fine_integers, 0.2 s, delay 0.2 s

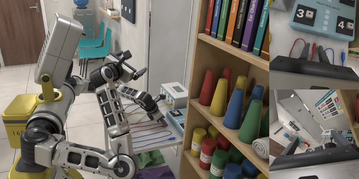R 370 42 1301, 49 87 -7, 77 -47 -42, 110. L 555 249 865, 55 15 -82, 27 -96 0, 30. Base. Camera 347 -863 1635, 3 89 -45, 100 -4 1
37040,4171,130094,-17141,-5452,-12327,11000,55454,24930,86541,-28945,-3977,-9121,2975,0,0,0

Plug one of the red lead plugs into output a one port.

37025,4178,130100,-17136,-5456,-12326,11000,55500,24942,85643,-28936,-3991,-9160,2975,1,1,0
